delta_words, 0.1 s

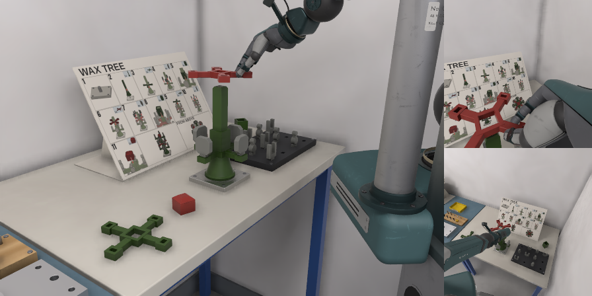R 42 152 948, -64 77 -7, -10 1 99, 2, tips 15 35 124, 16 59 126, 7 45 62. Base. Camera 1220, 0 34 94, 100 -1 0

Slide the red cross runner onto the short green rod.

R up 1 tipaway 0 close 2t502516495i503484494m500500500 B500500500
